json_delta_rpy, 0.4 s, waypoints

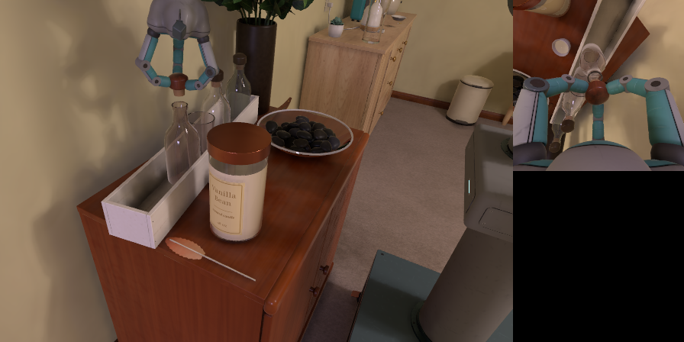R 751 252 255, 12 2 -99, 98 13 12, 34, tips 0 -30 163, 22 12 161, -22 12 161. Camera 291 798 522, 35 -75 -56, -88 -47 6

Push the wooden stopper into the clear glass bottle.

{"arm": {"position": {"x": 0.1, "y": 0.2, "z": -10.6}, "rotation": {"roll": -0.2, "pitch": -0.1, "yaw": 0.0}, "grip": 0.10, "thumb": {"thumb_x": 0.0, "thumb_y": 18.9, "thumb_z": -13.4}, "index": {"index_x": -13.8, "index_y": -12.1, "index_z": -10.3}, "middle": {"middle_x": 12.2, "middle_y": -12.9, "middle_z": -10.0}}}
